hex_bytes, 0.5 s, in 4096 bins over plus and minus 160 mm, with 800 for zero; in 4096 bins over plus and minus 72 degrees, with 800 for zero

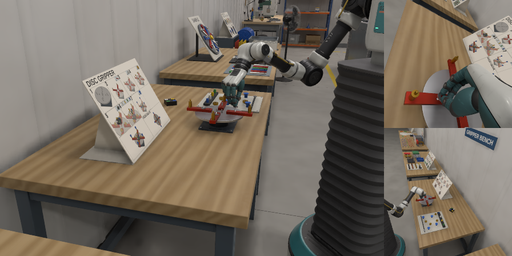R 177 404 1318, 1 100 -8, -67 -6 -74, 0, tips 16 42 123, 23 56 126, 6 49 123, -10 43 56, -22 42 51. Base. Camera 1327, 0 36 93, 100 -1 0

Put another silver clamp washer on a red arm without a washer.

7F48018727E3835801FFF800800800800800800800800800800800800800800800800800800
